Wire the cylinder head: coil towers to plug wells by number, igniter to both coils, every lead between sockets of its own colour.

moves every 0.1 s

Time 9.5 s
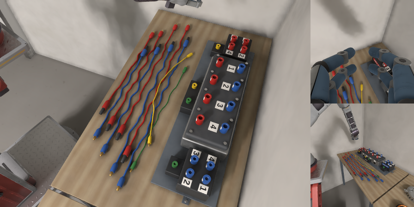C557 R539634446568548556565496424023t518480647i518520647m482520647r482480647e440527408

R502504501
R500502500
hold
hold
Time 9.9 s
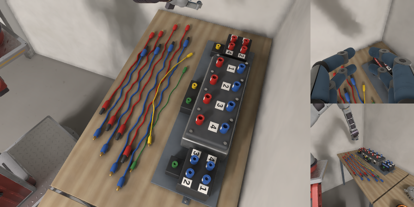C557 R539635446569547555563499423023t518480647i518520647m482520647r482480647e440528409

hold
R500501500
R501504501e503503503
R502509502e506507505
R503515504e508511507
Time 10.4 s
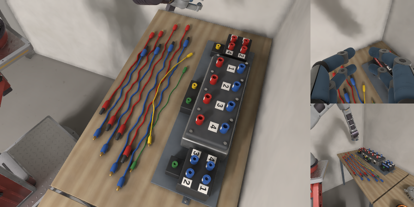C557 R540638447568547555563499423023t518480647i518520647m482520647r482480647e442529410

R501518501e510513507
R502523502e512516508
R501526502e512518508
R500523499e510517506
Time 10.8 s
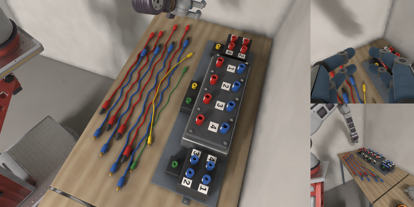C557 R540647447569547555563499423023t518480647i518520647m482520647r482480647e446536413

R500522499e509517506
R500523500e509518506
R500521500e508517506
R500522500e508518505
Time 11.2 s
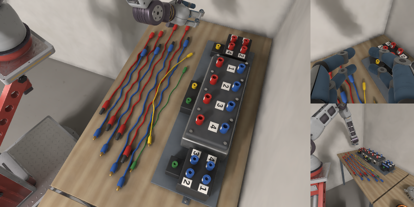C557 R540656448569547555563499423023t518480647i518520647m482520647r482480647e450543415

R500520499e507517504
R500521499e507517504
R499520500e506517504
R500521499e506518504
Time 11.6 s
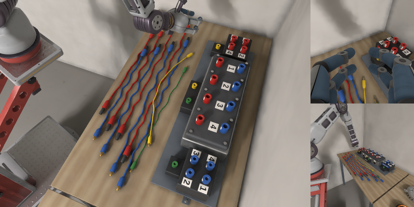C557 R540664447569547555563499423023t518480647i518520647m482520647r482480647e453549417

R499520499e505518504
R500522499e505519504
R500523499e505520503
R500523500e505520503
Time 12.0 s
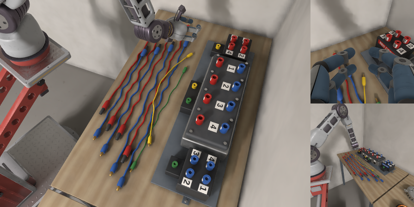C557 R540674447569547555563499423023t518480647i518520647m482520647r482480647e455557418

R499521499e504519503
R499521499e504520502
R499523499e504521502
R500523500e504521502
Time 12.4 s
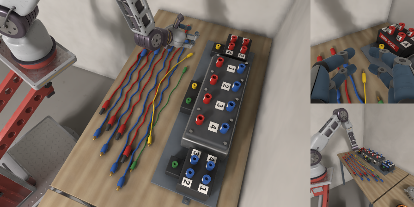C557 R540682447569547555563499423023t518480647i518520647m482520647r482480647e457565419

R500523499e504521502
R499522499e503520502
R499523499e503521502
R499523499e503522502
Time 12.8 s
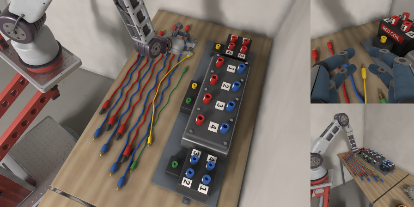C557 R539692446569547555563499423023t518480647i518520647m482520647r482480647e458574420

R500521499e501520501
R499516499e499517502
R499512500e499512502
R499506499e499507500
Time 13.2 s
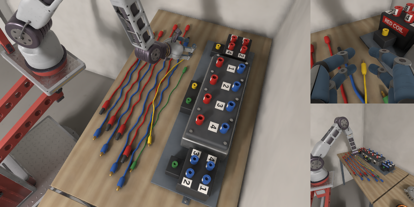C557 R539697446569547555563499423023t518480647i518520647m482520647r482480647e458581420

hold
hold
hold
R501506499499500501500t500503500i500497500m500497500r500503500
R502511498498499503500t500505500i500495500m500495500r500505500
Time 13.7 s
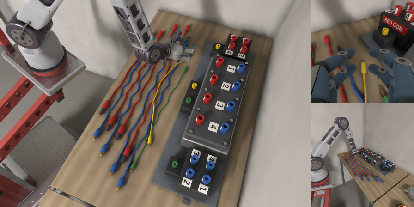C557 R539698446568548555563499423022t518481646i518519647m482519647r482481647e458581420

R502516498497499504500t500501500i500499500m500499500r500501500
R502517499496498504500t500510496i500485494m500485494r500515494
R501515500497499503500t500501500i500499500m500499500r500501500
R501512500t500507497i500490496m500490496r500510496
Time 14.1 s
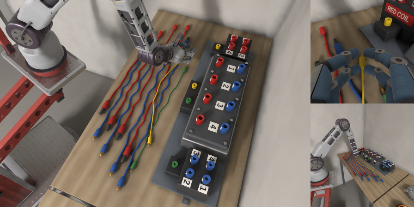C557 R540705445565553555565499424005t518488645i518510644m482510644r482490644e461584420

R500508500t500514494i500480491m500480491r500520491
R500505500t500497502i500504502m500504502r500496502
Rm500510504r500491504
Rt500493503m500511504r500489504
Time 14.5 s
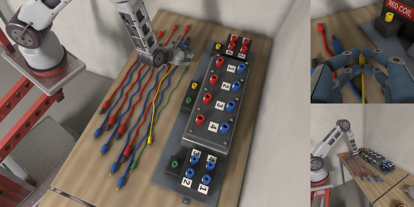C557 R539707445565554554565499424006t518487646i518510645m482511645r482489645e462586420

Rm500505502r500494502
Rr500499500
Rm500499500
Rt500491500i500510500m500481491r500519491
Rm500480491r500520491
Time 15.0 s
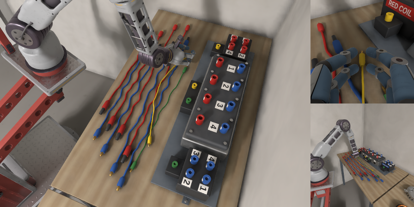C557 R539707445565554554565499424017t518483647i518516646m482512645r482489645e462586420

Rm500481490r500519490
Rm500481489r500519489
Rt500499500
hold
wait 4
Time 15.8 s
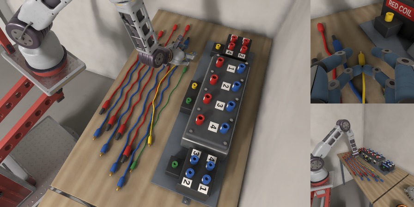C557 R539707445565554554565499424032t518476647i518524646m482507643r482493643e462586420

R500497500
R500493500499499500500
R500488501496495499500
R500485501491491498500
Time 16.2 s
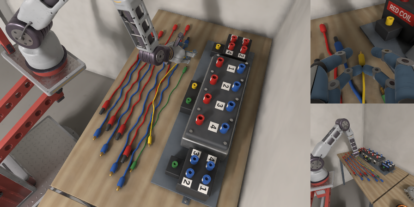C557 R539704445563555555568496427032t518476647i518524646m482507643r482493643e461584420

R500484502488488498500
R500483503486486498500
R499484503486485498500
R500484503486486497500
